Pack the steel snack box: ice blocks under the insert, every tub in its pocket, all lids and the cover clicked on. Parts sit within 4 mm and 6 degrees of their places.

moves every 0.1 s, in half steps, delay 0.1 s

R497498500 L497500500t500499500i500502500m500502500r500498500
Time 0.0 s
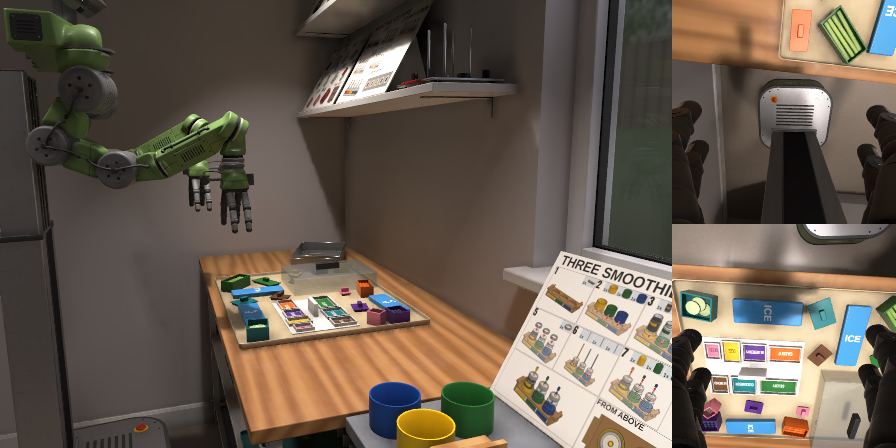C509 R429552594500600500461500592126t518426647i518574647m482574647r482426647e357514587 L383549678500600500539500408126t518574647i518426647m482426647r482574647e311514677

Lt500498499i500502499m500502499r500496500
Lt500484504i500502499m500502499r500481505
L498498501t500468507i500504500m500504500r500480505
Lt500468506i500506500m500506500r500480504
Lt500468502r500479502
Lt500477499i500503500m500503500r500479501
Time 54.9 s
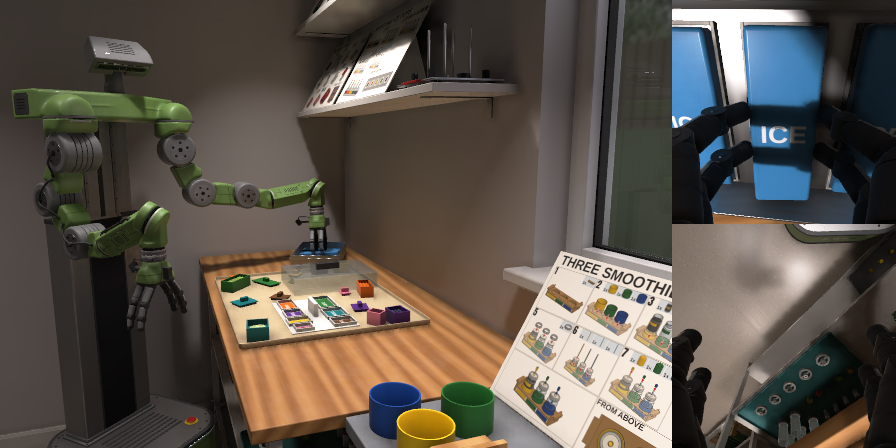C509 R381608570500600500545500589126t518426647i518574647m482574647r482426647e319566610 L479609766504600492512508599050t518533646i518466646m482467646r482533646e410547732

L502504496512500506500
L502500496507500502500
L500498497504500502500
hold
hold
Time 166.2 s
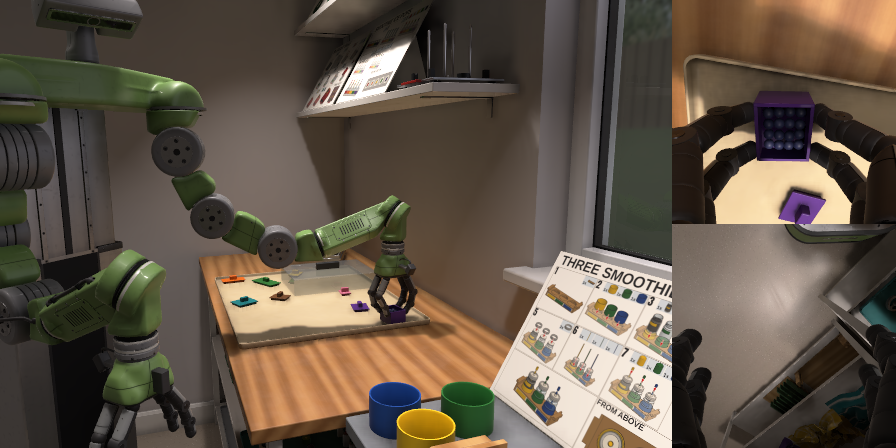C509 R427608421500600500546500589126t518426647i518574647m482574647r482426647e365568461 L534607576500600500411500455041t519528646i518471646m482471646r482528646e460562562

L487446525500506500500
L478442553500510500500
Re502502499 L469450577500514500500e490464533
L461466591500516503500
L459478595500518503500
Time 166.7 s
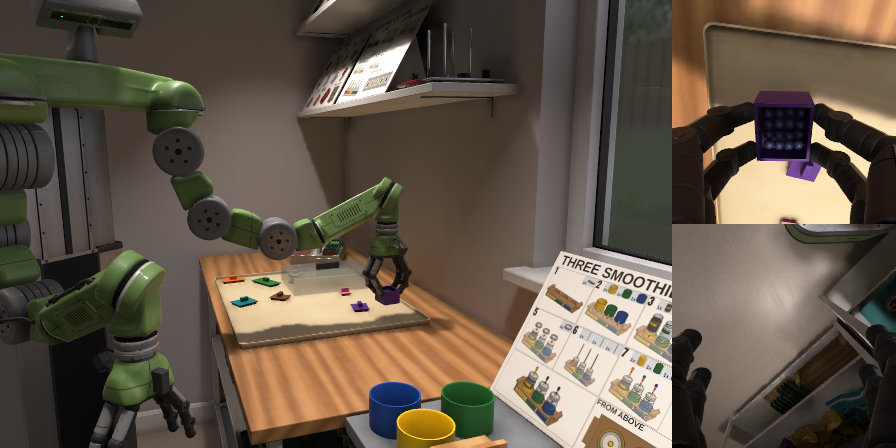C509 R427608421500600500546500589126t518426647i518574647m482574647r482426647e365568461 L530595586500600500408500462041t519528646i518471646m482471646r482528646e459556567

L459486595501518502500
L461484593501518502500
L459484595501518502500
L459482595501518502500
L459484595501518502500
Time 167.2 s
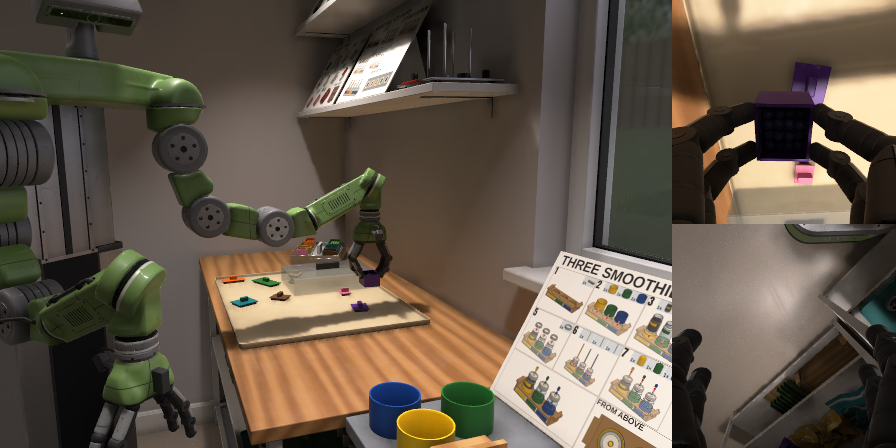C509 R427608421500600500546500589126t518426647i518574647m482574647r482426647e366568461 L519591612499600500403499478041t519528646i518471646m482471646r482528646e455551578

L459484595500518500500
L461484593500518500500
L461484593501518502500
L459484595501518502500
L459484595503518500500
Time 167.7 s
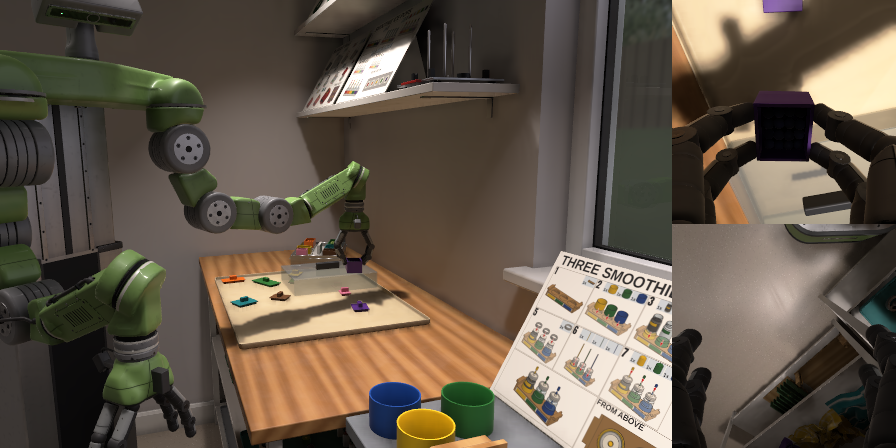C509 R427608421500600500546500589126t518426647i518574647m482574647r482426647e366568461 L508587640497600499400497496041t519528646i518471646m482471646r482528646e453543593

L459484595503518500500
L464488584503516500500
L470492569502514499500
L479496544502510499500
L489496519
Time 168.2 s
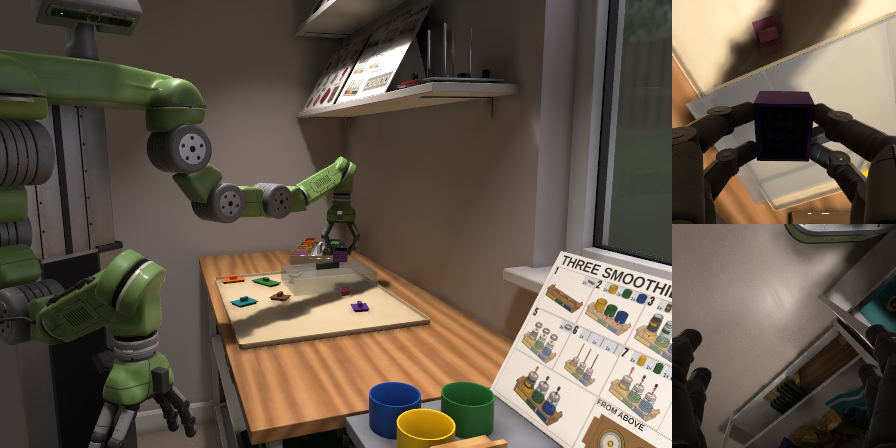C509 R427608421500600500546500589126t518426647i518574647m482574647r482426647e366568461 L500585660497600500401497510041t519528646i518471646m482471646r482528646e451537604

Le500480500
hold
hold
hold
hold
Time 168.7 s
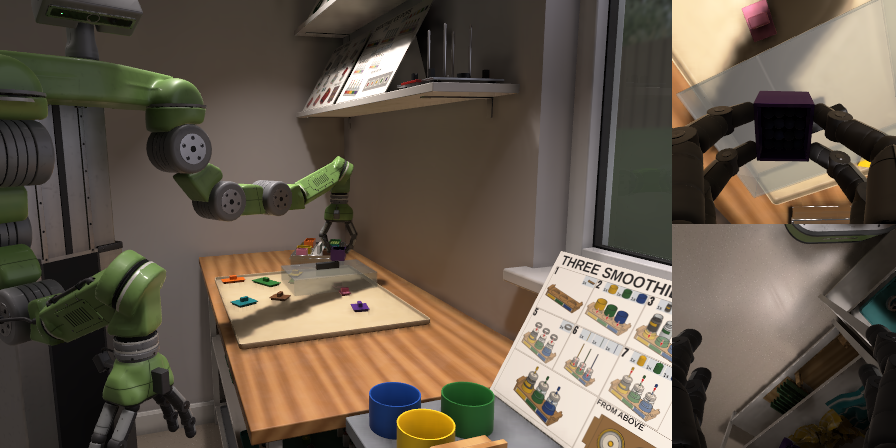C509 R427608421500600500546500589126t518426647i518574647m482574647r482426647e366568461 L499585663497600501401497512041t519528646i518471646m482471646r482528646e451536605

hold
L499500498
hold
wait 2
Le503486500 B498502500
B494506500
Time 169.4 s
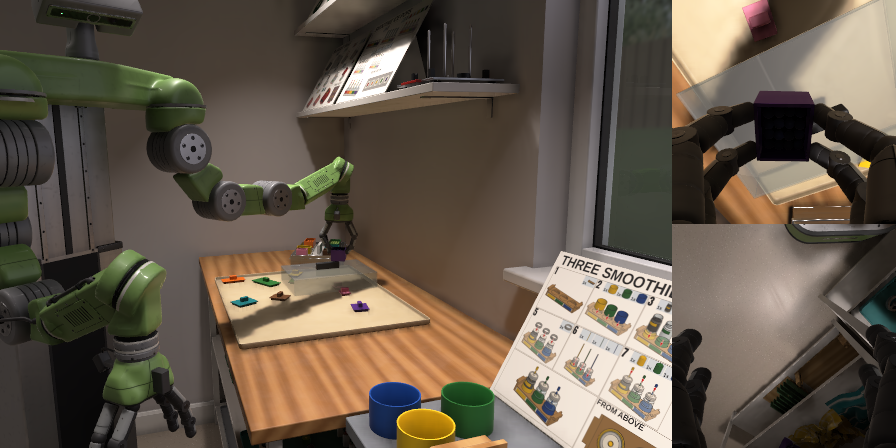C509 R427608421500600500546500589126t518426647i518574647m482574647r482426647e366568461 L499585663497600501401497512041t519528646i518471646m482471646r482528646e451536605

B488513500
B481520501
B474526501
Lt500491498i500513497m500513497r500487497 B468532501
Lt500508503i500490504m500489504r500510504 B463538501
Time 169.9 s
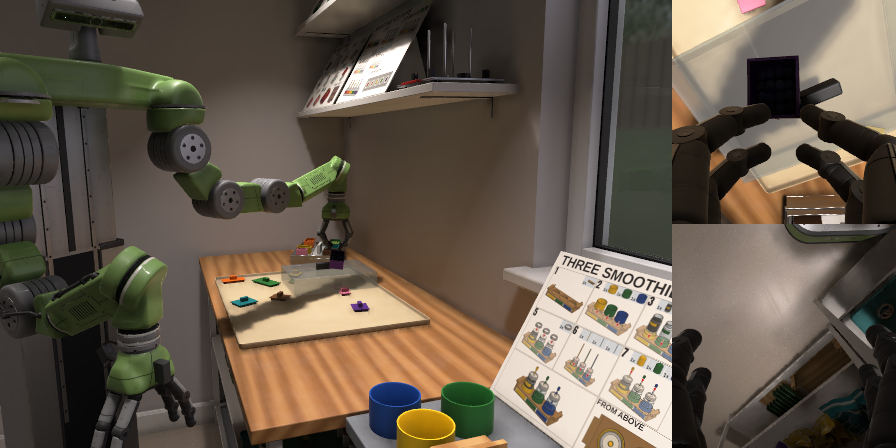C509 R423608433500600500546500589126t518426647i518574647m482574647r482426647e361568477 L495585676497600501401497512016t519518643i518485643m482485642r482515642e446535621

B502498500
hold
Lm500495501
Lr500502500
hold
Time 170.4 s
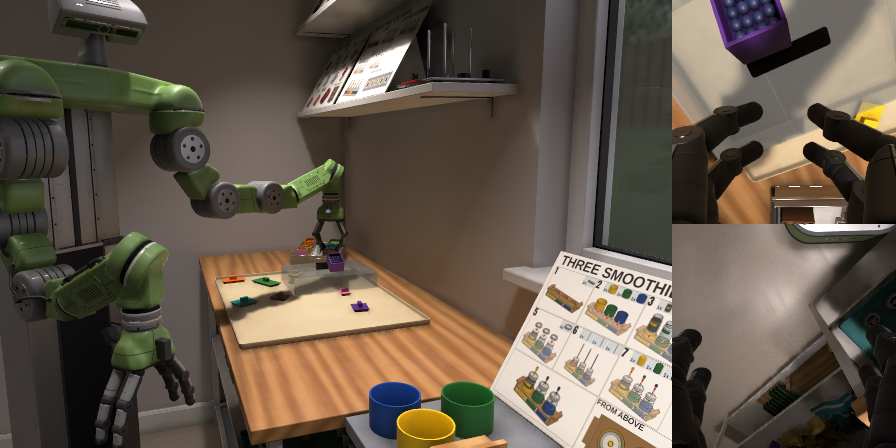C509 R423609434500600501546499589126t518426647i518574647m482574647r482426647e363569474 L494583677498600502401497511036t519526646i518474647m482474647r482526647e446536618

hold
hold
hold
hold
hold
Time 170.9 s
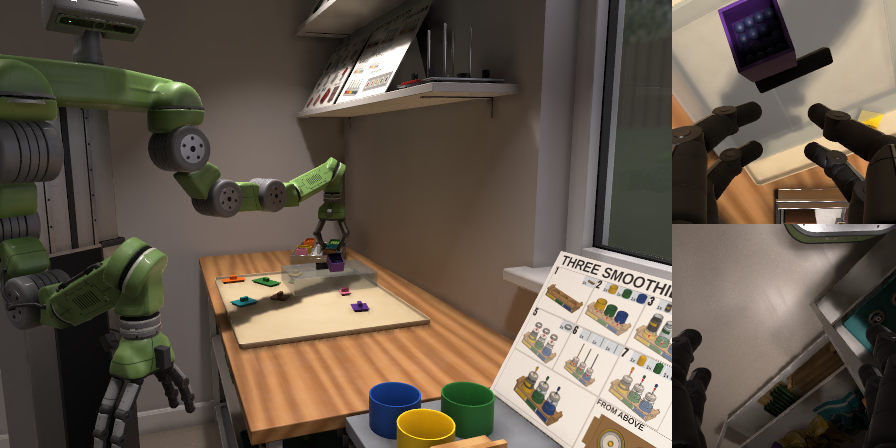C509 R422607438500600499546501589126t518426647i518574647m482574647r482426647e361568476 L493586681498600500401498512036t519526646i518474647m482474647r482526647e446535620

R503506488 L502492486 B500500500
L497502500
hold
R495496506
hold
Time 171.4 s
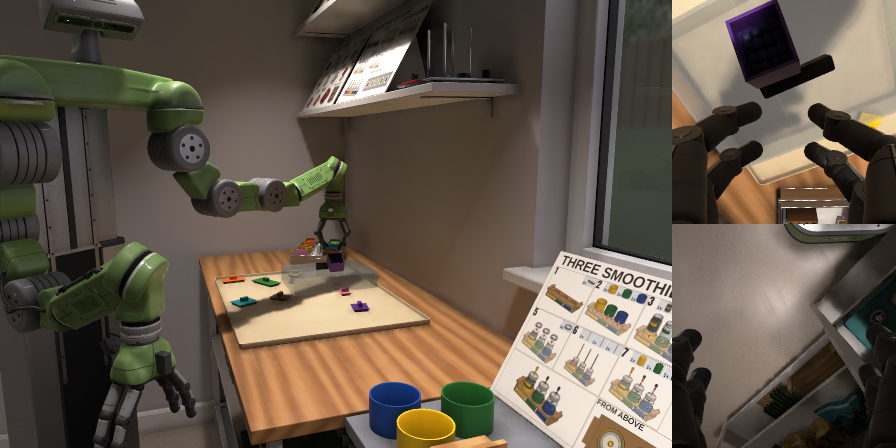C509 R423608436500600500546500589126t518426647i518574647m482574647r482426647e361568476 L494585678497600501401497512036t519526646i518474647m482474647r482526647e446536620

Lt500501500i500498500m500499500r500501500
L501482484504496499500t500507500i500493500m500493500r500507500
L502466473509490498500t500509500i500491500m500491500r500509500
L504466459519484498500t500507500
L507472447526480498500r500504500
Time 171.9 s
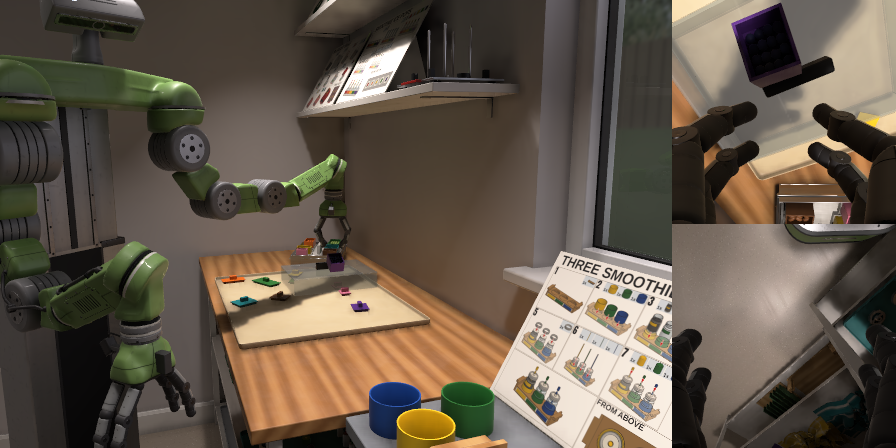C509 R423608436500600500546500589126t518426647i518574647m482574647r482426647e361568476 L494582676498600504400498508047t519532647i518469647m482469647r482531647e445537617

L508480435527476499500
L511486433528474501500
L511490433530474502500
L511492436528474504500
L510492444525478503500
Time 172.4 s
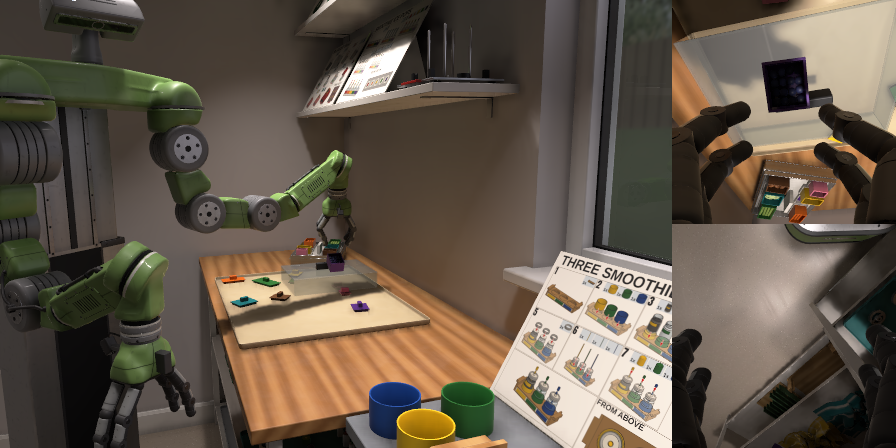C509 R423608436500600500546500589126t518426647i518574647m482574647r482426647e361568476 L497577661495596529401499487054t519535647i518465647m482465647r482535647e444547600

L507494454521482504500
L502496470512488503500
hold
hold
hold
